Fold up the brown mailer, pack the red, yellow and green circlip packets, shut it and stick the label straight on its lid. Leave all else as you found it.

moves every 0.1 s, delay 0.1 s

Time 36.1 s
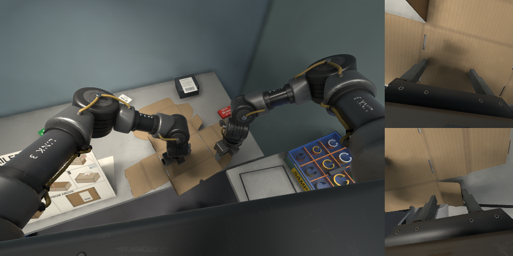C557 R535678328494600496586508551061e589573336 L481687327489598518586500551100e439583316 E491557

R482485492496500507480
R481491490495500508500
R481496490495500508490
R481502490495500508500
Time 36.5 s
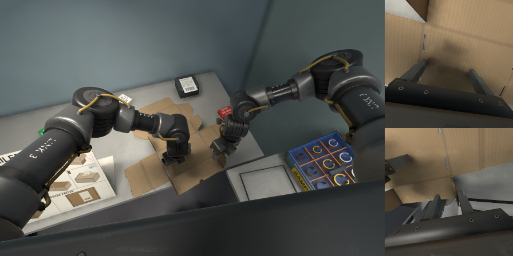C557 R528671324485598492585517550040e591571336 L481686327489598518586500551100e439583316 E491557

R481507490495500509489
R483513491495500508500
R486516493495500507500
R488518494496499506500
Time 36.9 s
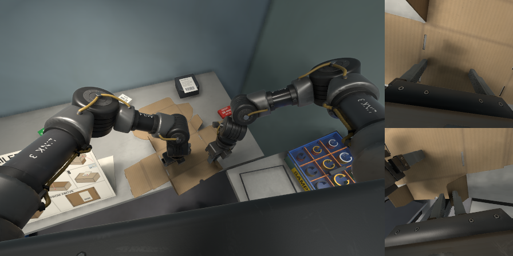C557 R521674320474595485582530549019e592576334 L481686327489598518586500551100e439583316 E491557

R489519495497500505500
R490519495
R492517496
R495511498
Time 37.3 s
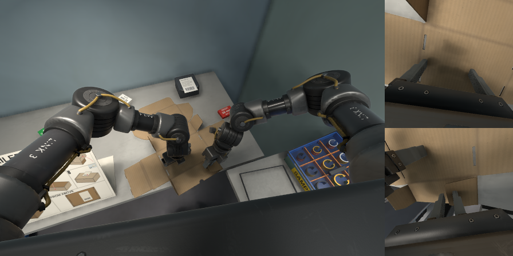C557 R516681317468593481580537547020e591583332 L481686327489598518586500551100e439583316 E491557

R498504501
R502492503501500499500
R506480505502500497500
R512472509503500494500e502472510
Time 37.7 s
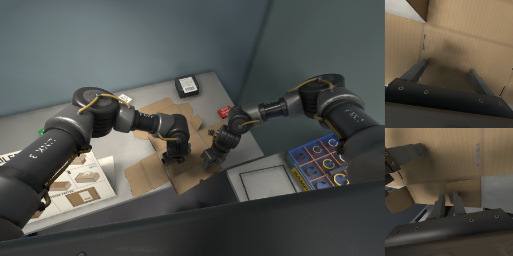C557 R515682316468593482580537548019e589584332 L481686327489598518586500551100e439583316 E491557

R517471512504500492500
R520473514505500492500
R522476515505500491510
R521478514504500491500
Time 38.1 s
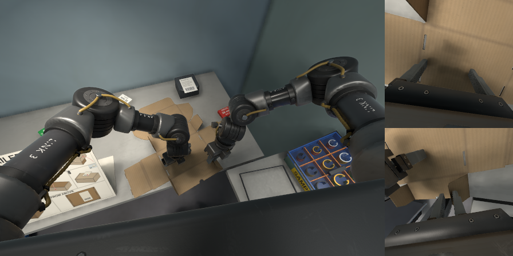C557 R522671320477597487583526549019e591573335 L481686327489598518586500551100e439583316 E491557

R517481515504500491540
R504488525503500494500
R489495537502500496500
R481499544501500497500
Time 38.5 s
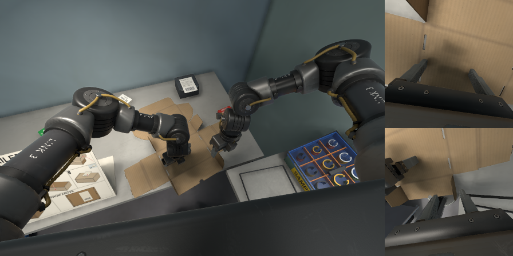C557 R528663327488599493585514551058e589565338 L481686327489598518586500551100e439583316 E491557

R479499545501500498500
R480499545501500498500e469491507
R481499546501500498500e467492506
R481499545501500498500
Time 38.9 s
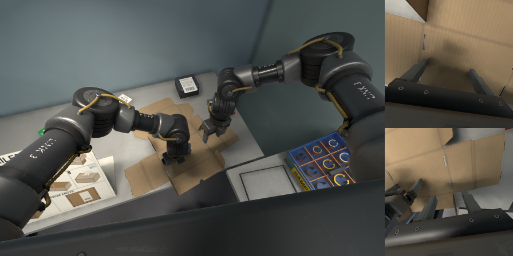C557 R520663344491599494586511551059e578562341 L481686327489598518586500551100e439583316 E491557

R481500545502500498500
R481501544502500498500
R481505542
R482515537501500499500
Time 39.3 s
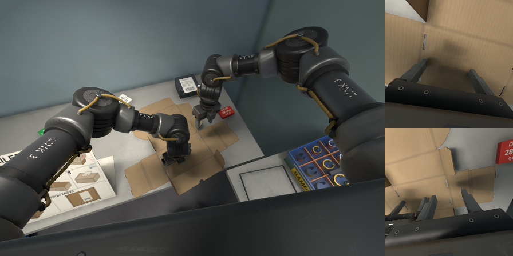C557 R512662362494600496586507551059e564561342 L481686327489598518586500551100e439583316 E491557

R484526531
R490530518
R493525506500500501490
R490511496498500505500
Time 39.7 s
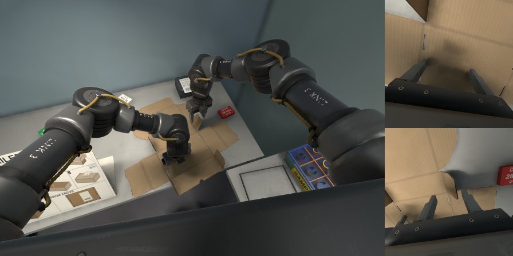C557 R506670373495600496586506551059e547568339 L482686327489598518586500551100e439583316 E491557

R484498491496500508483
R481493489495500510500
R479497489494500510490
R480503489494500509500
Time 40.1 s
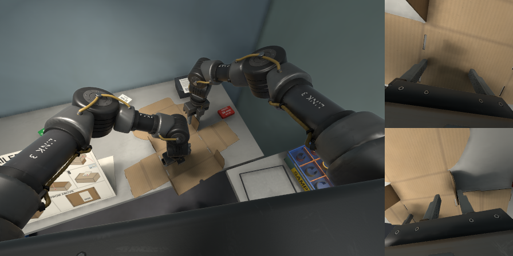C557 R500671370485599492585517551040e548571339 L481686327489598518586500551100e439583316 E491557

R481508490495500508490
R483514491495500508500
R485517493496500507500
R487519494496500506500
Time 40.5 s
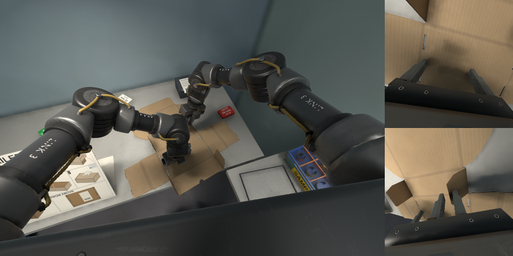C557 R493674366474595485582530549020e548575337 L481686327489598518586500551100e439583316 E491557

R489519495497500504500
R491519495498500503500
R492518496
R495513498500500500500
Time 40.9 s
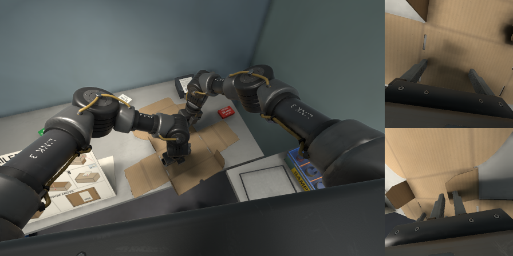C557 R489681363468593481580537548020e543582334 L481686327489598518586500551100e439583316 E491557

R498505500
R502492503501500498500
R507480505502500497500
R513472510503500494500
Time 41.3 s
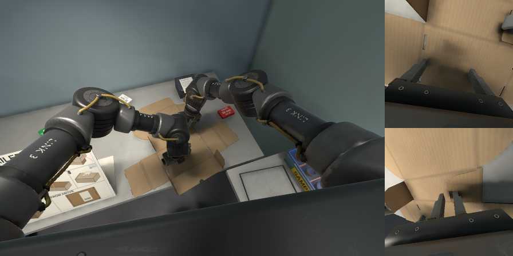C557 R488682362468593481580537548020e542583333 L481686327489598518586500551100e439583316 E491557

R518471512504500493500
R521473514505500491500
R522476514505500491510
R521478514504500491500
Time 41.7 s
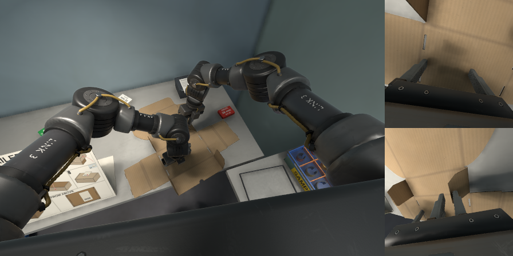C557 R494671366477597487583526550020e549572338 L481686327489598518586500551100e439583316 E491557

R521481511504500492540
R530488504503501493540 L499508499
R541495497503503495540 L499506500
R547499493502504496540 L500506500500501500500
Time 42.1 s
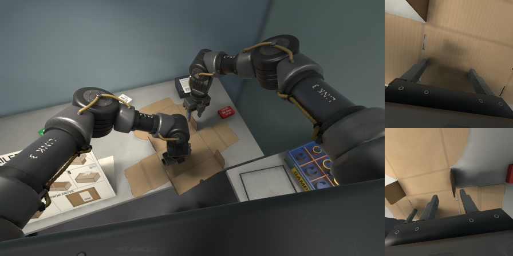C557 R504663370488599493585513551059e554564341 L482686327489598518586500551100e439583316 E491557

R548499492502503496537 L500506501500502500500
R546500491501503496500e538492500 L501506502500504500500
R544504491501503497500e535494499 L501506503500505500500
R541511491501502497500e534500495 L500506504500505500500
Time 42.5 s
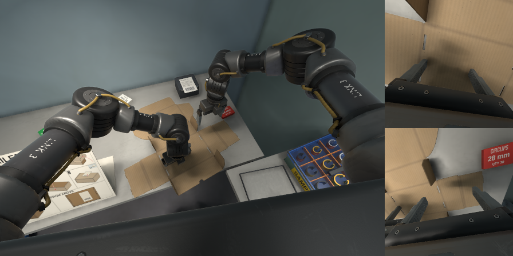C557 R523662367494600497588507547110e571561342 L481686327490598518587500549100e439583316 E491557

R540518490 L500506504500505500500
R535523490 L500508503
R529524491 L500510502
R520518494
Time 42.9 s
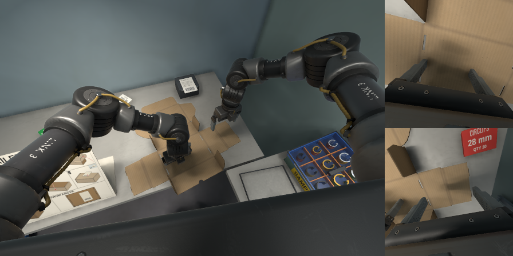C557 R539668362496600498589504545110e584563339 L482687328490598519589500546100e439583316 E491557

R511511497
R504506500500500499500
hold
hold
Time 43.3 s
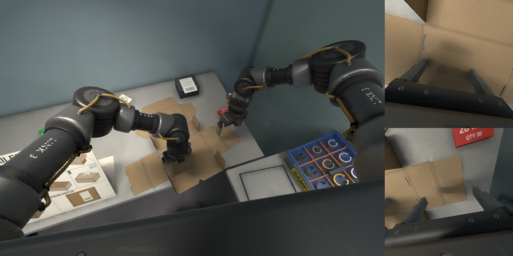C557 R544673360497600498589504545110e589566338 L482687328490598519589500546100e439583317 E491557

hold
hold
hold
R500502504
hold
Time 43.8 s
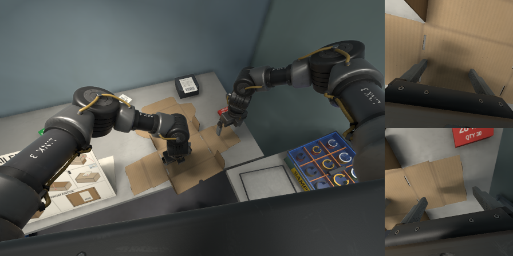C557 R544674360497600499589503545110e588566338 L482687328490598519589500546100e439583317 E491557

hold
hold
R497517505500499500500
R495532508500497500500
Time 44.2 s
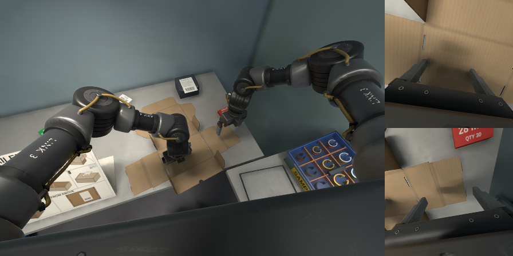C557 R544674361497600499589503545110e588567338 L482687328490598519589500546100e439583317 E491557

R496537507
R498529505
R499519502
R498511500
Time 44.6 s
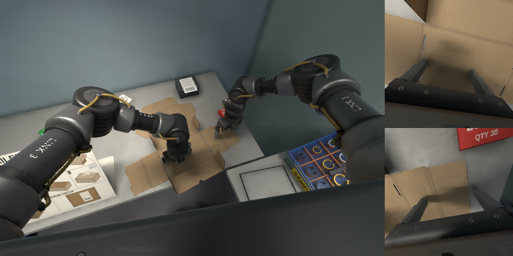C557 R543687362497600498588503547110e582575337 L482687328490598518589500546100e439583316 E491557

R495505499
R493503497
R492503497
R494501498
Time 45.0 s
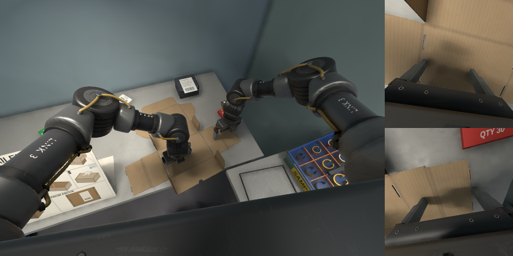C557 R542688362498600499588502547109e580577337 L482687328490598519589500546100e439583317 E491557

R495498499
R497495500500500501500
R497494500506499505500
R497494500513499508500
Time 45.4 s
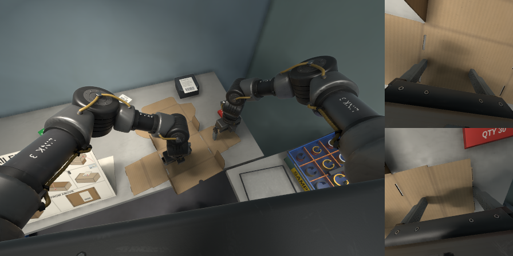C557 R541686361497600500588503548110e581576337 L482687328490598518589500546100e439583316 E491557

R497493499516500511500
R496492499516500513500e541499487
R496492498515499513500
R495489498514499512500
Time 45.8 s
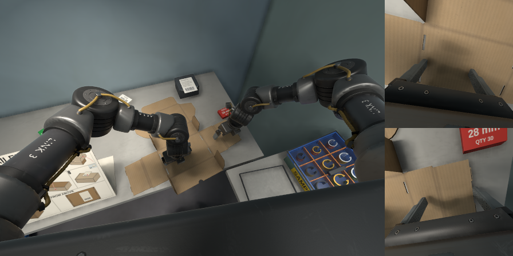C557 R541683361483596522587504549110e595575333 L482687328491598519589500546100e438583317 E491557

R494483497509499510500
R492477496502499507500
R490473495498498505500
R487469493496498505490
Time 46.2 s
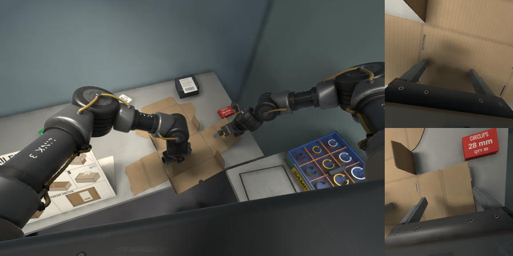C557 R539676360473591532586508551110e606574329 L482687328490598519589500546100e438583317 E491557

R484466492495498504500
R482465491494498502470
R479465491492498500500e489473512
R477467490489498500467e482472514
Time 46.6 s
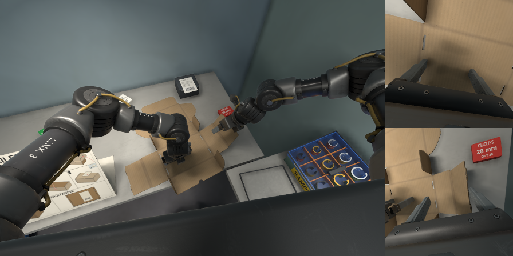C557 R534662357469592526584514552086e608566330 L482687328490598519589500545100e439583317 E491557

R474472489486498500500
R472478488484498500478
R468485487483498499500
R466491485483498499488
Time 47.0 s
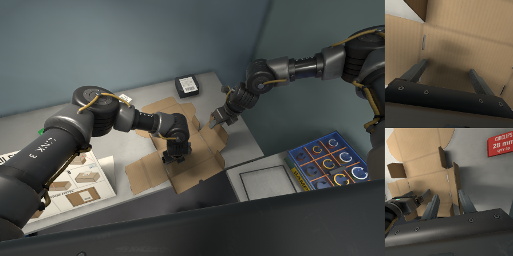C557 R524651352469595507583523550045e600556336 L482686328490598519589500545100e439583317 E491557

R466497485483498500500
R469502486484499500495
R473506488488500502500
R477508490494500503500
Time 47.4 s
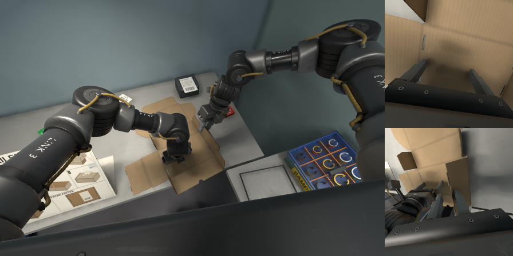C557 R511650345470594485583534545030e586556340 L482686328490598519589500545100e439583317 E491557

R485507494498500503500
R493504498500500501515
R509499507501500498500
R523495514502500495535e507485500
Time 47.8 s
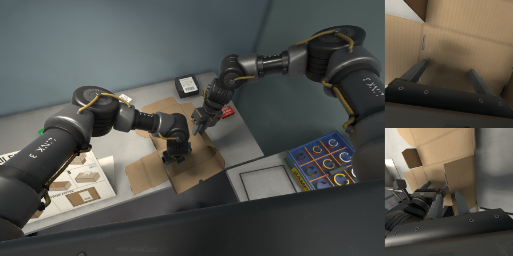C557 R506651342467593483582537544029e582559341 L482686328490598519589500545100e439583317 E491557

R533496520504500492500
R537502522505500490538
R538512522506500489500
R538520523506500489500
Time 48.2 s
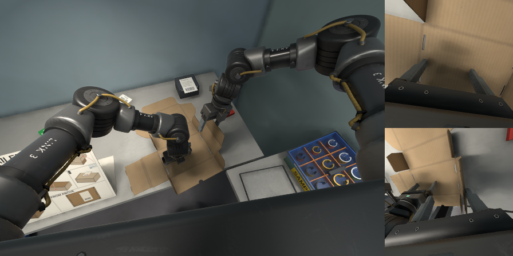C557 R519651349478597488585525546082e585554341 L482687328490598519589500545100e439583317 E491557

R539530523505500490500
R537532522504500491500
R531514518503500493500 L499507501500499500500
R521489513502500496500 L499502500500497500500
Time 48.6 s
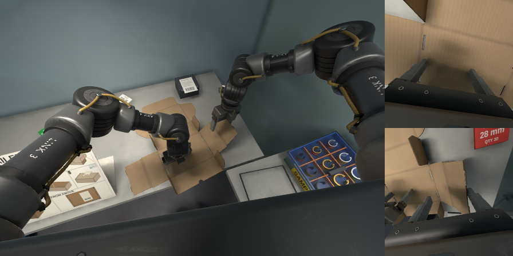C557 R534662358491600495588510547084e586557340 L482687328490598519589500545100e439583316 E491557

R505468505e507475500 L497486499
R490462496501500500515e501472501 L494471497500499500510
R475476485504500500500e491484503 L486467492499500499500
R464495478508500501500e482500505 L476476486497500498500
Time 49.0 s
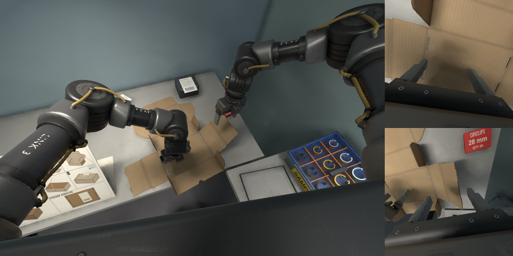C557 R535650358493600497588507547085e588549339 L480679326490598518588500547106e437579317 E491557

R458508475509500501500e473509506 L466488483496500497500
R457510477510500502500 L460495482495500496500
R460514478510500502500 L458500479494500496500e449495492
R464517481509501502500 L458498478494500496500
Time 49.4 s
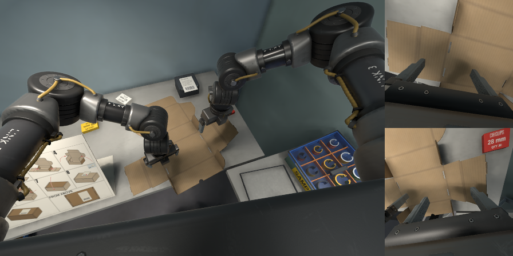C557 R519651348491599511588502548099e579549341 L467673319495599513588498548110e421573318 E491557

R471525483506501501500 L459498477495500497500
R477533485503500501500 L459499477495500497500
R483539490 L462499481495500496500
R488544493 L466499483495500497500
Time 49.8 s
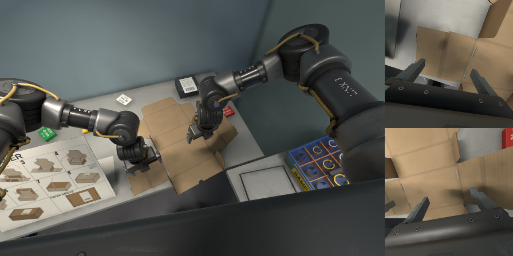C557 R508663342490598518588500548099e566560342 L450674311500600506588497548110e401573313 E491557

R491545495 L476499488497500498500
R493539496501500500500 L487499493498500499500
R496528497 L495500496
R498516498
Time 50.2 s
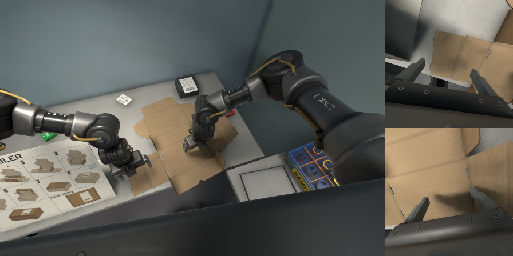C557 R504680340490598518588500548099e561574338 L442673306503600502588497548110e388572306 E491557

R499506500 L500501500500500500500
hold
hold
hold
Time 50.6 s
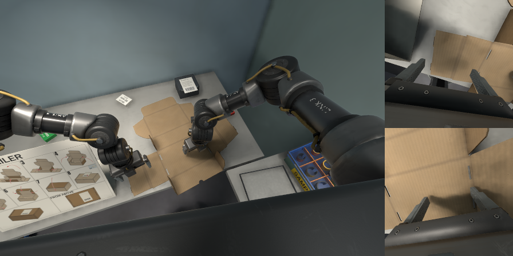C557 R504683340490598518588500548099e559577337 L442674306503600502588497548110e387572306 E491557

hold
hold
R500500499
R500499498
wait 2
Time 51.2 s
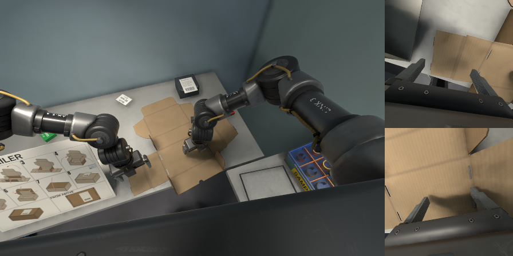C557 R504682339490598518588500548099e559577337 L441674306503600502588497548110e387572306 E491557

hold
R500509499 L500516500
R500516499 L499531500e504520496
R500518499 L499535499
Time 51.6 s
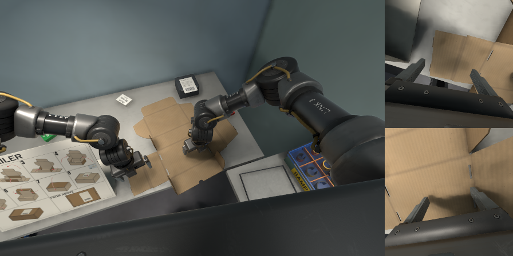C557 R503684339490598518588500548099e559578337 L441678306503600501588497548110e387573305 E491557

R500513500 L499527501
R500509500 L501517501
L502510501
L505505504
